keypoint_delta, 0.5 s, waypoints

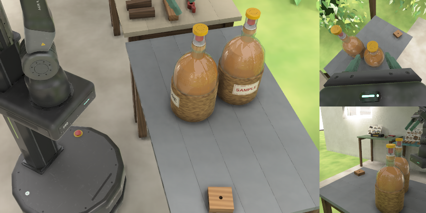R 82 706 1031, 53 77 -36, -56 0 -83, 74. Camera 1171, 0 76 65, 100 0 0

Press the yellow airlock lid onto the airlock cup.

done
